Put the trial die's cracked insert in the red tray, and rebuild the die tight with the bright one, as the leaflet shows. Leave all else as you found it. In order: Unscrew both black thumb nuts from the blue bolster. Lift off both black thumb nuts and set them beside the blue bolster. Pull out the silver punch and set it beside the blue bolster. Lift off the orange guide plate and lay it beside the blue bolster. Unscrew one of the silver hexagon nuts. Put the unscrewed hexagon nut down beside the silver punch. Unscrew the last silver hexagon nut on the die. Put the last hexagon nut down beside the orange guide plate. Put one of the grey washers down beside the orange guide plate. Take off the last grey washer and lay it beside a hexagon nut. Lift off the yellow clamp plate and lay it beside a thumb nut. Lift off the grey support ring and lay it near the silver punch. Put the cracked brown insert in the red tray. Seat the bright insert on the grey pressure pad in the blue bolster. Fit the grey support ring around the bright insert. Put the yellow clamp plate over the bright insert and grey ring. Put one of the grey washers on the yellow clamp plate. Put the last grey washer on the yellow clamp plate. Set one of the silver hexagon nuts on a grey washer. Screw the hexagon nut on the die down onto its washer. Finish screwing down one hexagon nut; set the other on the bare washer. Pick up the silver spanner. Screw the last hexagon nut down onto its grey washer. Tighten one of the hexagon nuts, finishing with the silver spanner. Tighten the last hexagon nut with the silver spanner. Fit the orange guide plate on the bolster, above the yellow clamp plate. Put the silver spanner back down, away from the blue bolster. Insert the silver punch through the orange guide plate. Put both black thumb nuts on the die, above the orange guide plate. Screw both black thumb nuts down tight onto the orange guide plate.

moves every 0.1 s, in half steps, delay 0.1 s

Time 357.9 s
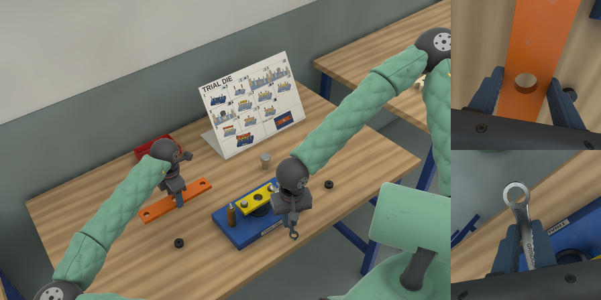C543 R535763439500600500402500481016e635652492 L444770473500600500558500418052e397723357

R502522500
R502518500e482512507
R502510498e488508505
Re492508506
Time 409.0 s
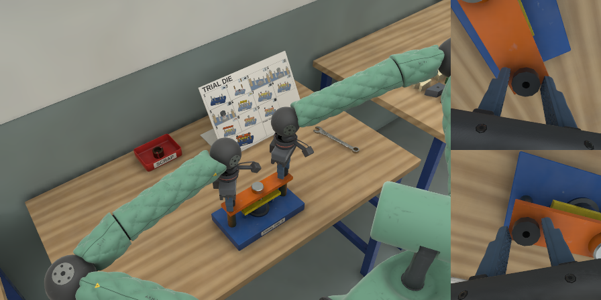C543 R535758488500600500464500407039e655664499 L491758457500600500506500400039e401720371

R502496498500392500500e503548526 L502496498500392500500e502488500
R504498500500390500500 L504498498500390500500
R502498498500390500500e499546524 L504496498500392500500
R502498498502394500500 L502496500500394500500
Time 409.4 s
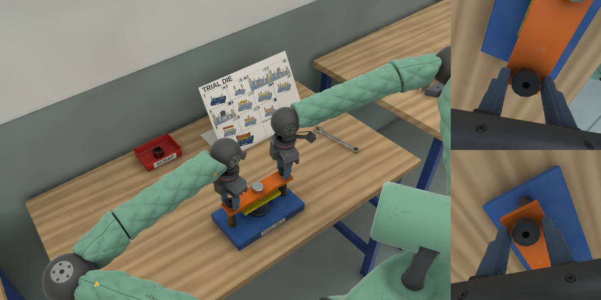C543 R535758488500600500546500411039e657673504 L491758457500600500579500438039e401716370

R502498498502392500500e497542520 L502498500500392500500e502486502
R502500498500392500500e495540518 L502498498500392500500
R502498498500392500500 L504496498500392500500
R504498498500392500500e497542518 L504496498500392500500
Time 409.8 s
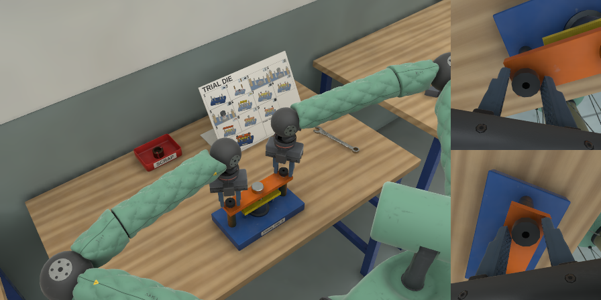C543 R535758488500600500596500473039e658681508 L491758457500600500599500516039e401713369

R502498500500392500500 L502496500500390502500
R502496500500392500500e495538514 L502496500500390502500e502484504
R504498498500392500500 L502498500500394500500
R502496498500390500500e495538514 L502496498500392500500
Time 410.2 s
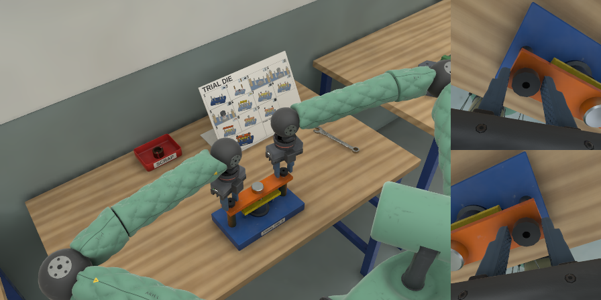C543 R535758488500600500585500552039e658689511 L491758457500600500555500583039e402709369

R502498498500416500461 L504498498500414500461
R502498498500460500500 L504496498500458500500
hold
hold
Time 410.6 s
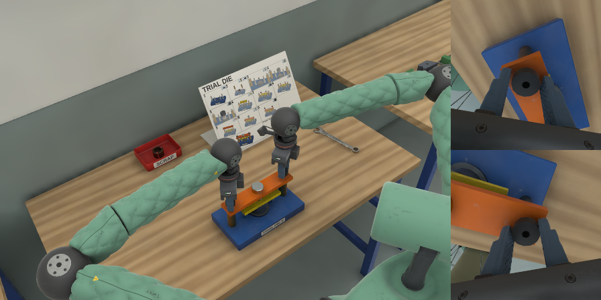C543 R535758488500600500541500591031e658694512 L491758457500600500499500600031e402707368

hold
hold
R502500498500526500500e496496500 L502496498500526500500
R502500498500570502500 L502496498500570500500
R502500498500600500500e494478494 L502496498500600500500e500516510
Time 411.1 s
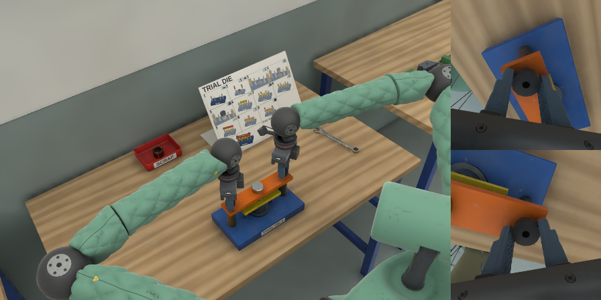C543 R535758488500600500547500588031e658693512 L491758457500600500506500600031e402708368

R502500498500608500500 L502496500500606500500
R502500498500610502500e494474492 L502496500500608500500
R502500498500610500500 L502496500500610500500
R502500498500608500500e492474490 L502496500500606500500e497518512
